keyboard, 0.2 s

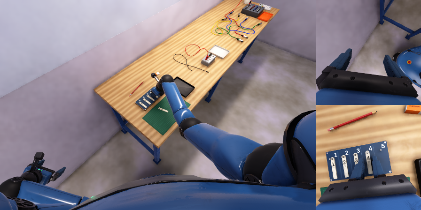R -27 779 601, -35 89 30, 66 1 75, 26. L -515 732 114, -16 88 45, 91 31 -27, 94. Base. Head -11 57. Camera 806, 0 84 54, 100 0 0

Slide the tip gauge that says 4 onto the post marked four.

R> z4
